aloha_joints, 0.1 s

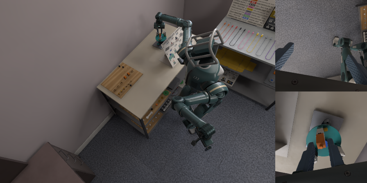R joints 82 124 -81 73 93 -93 70, 70 -743 206, 0 0 -100, 86 -51 0, 27. L joints 104 -7 63 101 69 115 79, 314 475 379, 0 0 -100, 0 -100 0, 110. Torso joints 376. Base. Camera 632 667 1548, -5 -52 -85, -93 34 -15
[1.811, -0.126, 1.091, 1.757, 1.210, 2.007, 1.371, 1.00, 1.433, 2.162, -1.419, 1.271, 1.629, -1.626, 1.221, 0.24, 0.376, 0.000, 0.000, 0.000]

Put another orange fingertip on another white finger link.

[1.811, -0.126, 1.091, 1.757, 1.210, 2.007, 1.372, 1.00, 1.416, 2.132, -1.382, 1.337, 1.634, -1.642, 1.346, 0.24, 0.376, 0.000, 0.000, 0.000]
